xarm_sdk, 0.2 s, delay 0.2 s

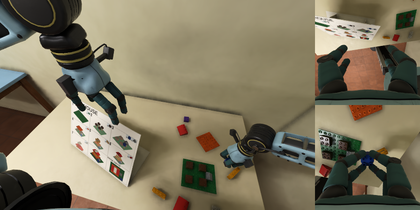R 388 -244 123, 1 -1 -100, 33 -95 1, 5, tips 19 -11 130, 19 11 131, -19 10 130, -19 -11 131. L 302 209 454, 0 0 -100, -17 -99 0, 89, tips 19 53 131, 19 -52 131, -19 -52 131, -19 52 131. Base. Head 14 49. Camera 129 19 709, 64 16 -75, 24 -97 0
right.set_servo_cartesian([387.9, -244.4, 122.9, 179.5, -0.4, 19.1])
right.set_gripper_position(39)
right.move_thumb(19.0, -10.6, 130.4)
right.move_index(18.6, 10.8, 130.5)
right.move_middle(-18.6, 10.3, 130.4)
right.move_ring(-18.6, -10.7, 130.5)
left.set_servo_cartesian([302.0, 209.3, 453.6, 179.9, -0.1, -9.5])
left.set_gripper_position(677)
left.move_thumb(18.6, 52.8, 131.1)
left.move_index(18.6, -52.4, 131.2)
left.move_middle(-18.6, -52.4, 131.2)
left.move_ring(-18.6, 52.4, 131.2)
base.move(0.0, 0.0, 0.0)
head.move(13.9, 48.5)

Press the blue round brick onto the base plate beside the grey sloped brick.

right.set_servo_cartesian([298.5, -208.4, 76.7, 180.1, -0.1, 4.6])
right.set_gripper_position(0)
right.move_thumb(18.6, -5.2, 128.6)
right.move_index(18.6, 2.9, 127.5)
right.move_middle(-18.6, 1.9, 127.6)
right.move_ring(-18.6, -3.2, 128.0)
left.set_servo_cartesian([302.1, 209.4, 453.8, 179.9, -0.2, -9.5])
left.move_thumb(18.6, 52.5, 131.1)
left.move_index(18.6, -52.9, 131.3)
left.move_middle(-18.6, -52.9, 131.3)
left.move_ring(-18.6, 52.9, 131.3)
base.move(-0.1, 0.0, 0.0)
